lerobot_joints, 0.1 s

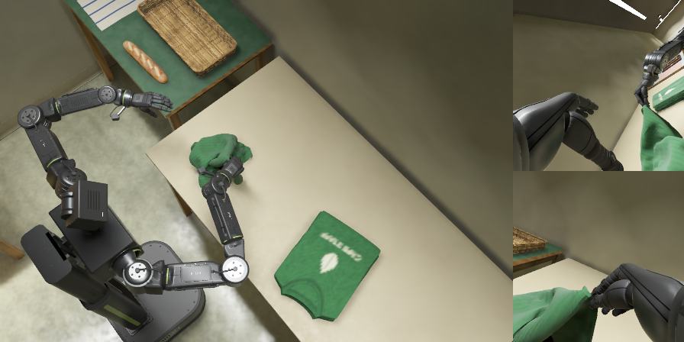R joints 80 41 -80 112 37 -57 87, 582 -36 216, 26 43 -86, 96 1 29, 0, tips 12 36 105, 19 44 106, 3 42 106, -11 38 103, -23 40 92. L joints 57 89 -51 117 151 -26 -59, 488 252 322, 45 -54 -71, -45 54 -71, 81, tips 13 10 103, 18 -89 104, 3 -90 105, -11 -90 102, -24 -88 86. Torso joints 688. Base. Camera 181 -775 2030, 23 33 -92, 77 -64 -4
{"right_j1.pos": 80.0, "right_j2.pos": 40.7, "right_j3.pos": -80.3, "right_j4.pos": 112.1, "right_j5.pos": 36.7, "right_j6.pos": -57.4, "right_j7.pos": 87.4, "right_grip.pos": 0, "right_thumb_x.pos": 11.8, "right_thumb_y.pos": 36.2, "right_thumb_z.pos": 105.3, "right_index_x.pos": 19.0, "right_index_y.pos": 43.6, "right_index_z.pos": 106.0, "right_middle_x.pos": 2.8, "right_middle_y.pos": 42.3, "right_middle_z.pos": 106.4, "right_ring_x.pos": -10.5, "right_ring_y.pos": 37.8, "right_ring_z.pos": 102.6, "right_little_x.pos": -22.9, "right_little_y.pos": 39.8, "right_little_z.pos": 91.8, "left_j1.pos": 56.8, "left_j2.pos": 89.5, "left_j3.pos": -50.6, "left_j4.pos": 117.4, "left_j5.pos": 151.1, "left_j6.pos": -25.9, "left_j7.pos": -59.2, "left_grip.pos": 100, "left_thumb_x.pos": 12.6, "left_thumb_y.pos": 10.3, "left_thumb_z.pos": 103.3, "left_index_x.pos": 17.7, "left_index_y.pos": -89.0, "left_index_z.pos": 104.2, "left_middle_x.pos": 3.3, "left_middle_y.pos": -89.5, "left_middle_z.pos": 105.2, "left_ring_x.pos": -10.5, "left_ring_y.pos": -90.1, "left_ring_z.pos": 102.1, "left_little_x.pos": -23.6, "left_little_y.pos": -87.9, "left_little_z.pos": 85.7, "t1.pos": 688.3, "forward.pos": 0.0, "left.pos": 0.0, "turn_left.pos": 0.0}

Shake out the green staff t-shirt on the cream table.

{"right_j1.pos": 84.5, "right_j2.pos": 40.9, "right_j3.pos": -77.9, "right_j4.pos": 114.9, "right_j5.pos": 37.2, "right_j6.pos": -61.4, "right_j7.pos": 86.3, "right_grip.pos": 0, "right_thumb_x.pos": 20.8, "right_thumb_y.pos": 83.6, "right_thumb_z.pos": 71.4, "right_index_x.pos": 13.5, "right_index_y.pos": 15.0, "right_index_z.pos": 88.9, "right_middle_x.pos": 4.7, "right_middle_y.pos": 26.6, "right_middle_z.pos": 96.6, "right_ring_x.pos": -10.5, "right_ring_y.pos": 38.6, "right_ring_z.pos": 102.6, "right_little_x.pos": -22.7, "right_little_y.pos": 40.6, "right_little_z.pos": 91.8, "left_j1.pos": 56.8, "left_j2.pos": 89.5, "left_j3.pos": -50.6, "left_j4.pos": 117.4, "left_j5.pos": 151.0, "left_j6.pos": -25.9, "left_j7.pos": -59.1, "left_grip.pos": 100, "left_thumb_x.pos": 12.6, "left_thumb_y.pos": 10.3, "left_thumb_z.pos": 103.3, "left_index_x.pos": 17.7, "left_index_y.pos": -89.0, "left_index_z.pos": 104.3, "left_middle_x.pos": 3.3, "left_middle_y.pos": -89.5, "left_middle_z.pos": 105.2, "left_ring_x.pos": -10.5, "left_ring_y.pos": -90.1, "left_ring_z.pos": 102.1, "left_little_x.pos": -23.6, "left_little_y.pos": -87.9, "left_little_z.pos": 85.7, "t1.pos": 688.1, "forward.pos": -0.1, "left.pos": 0.0, "turn_left.pos": 0.0}
